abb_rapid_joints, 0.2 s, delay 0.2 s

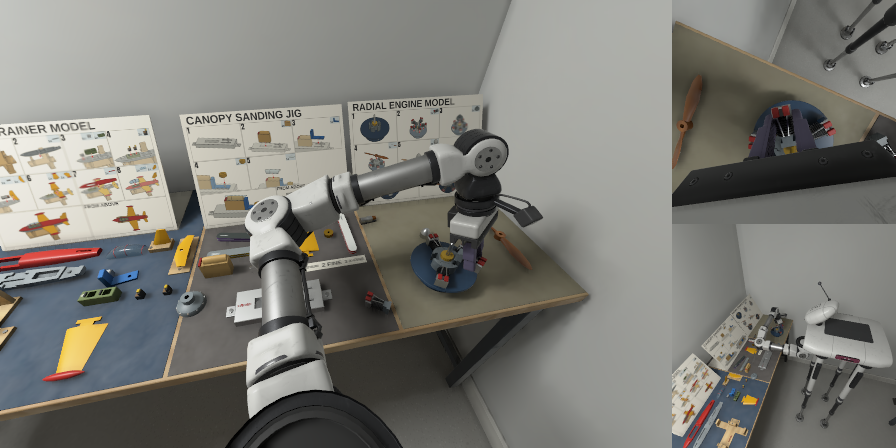R joints -9 88 70 109 73 96 41, 517 -356 93, -26 -18 -95, -59 81 1, 24. Torso joints 503. Base. Head -11 43. Camera 251 -16 498, 72 -15 -68, -20 -98 0
MoveAbsJ [-8.8,88.0,69.9,108.9,72.6,96.3,40.5], vmax, fine, tool0;
g_MoveTo 23.8;
Set_torso [503.1];
Set_base [0.0,0.0,0.0];
Set_head [-11.4,42.9];

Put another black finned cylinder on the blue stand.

MoveAbsJ [-9.5,87.3,70.9,110.1,73.9,95.4,40.0], vmax, fine, tool0;
g_MoveTo 0.0;
Set_base [-0.1,0.0,0.0];
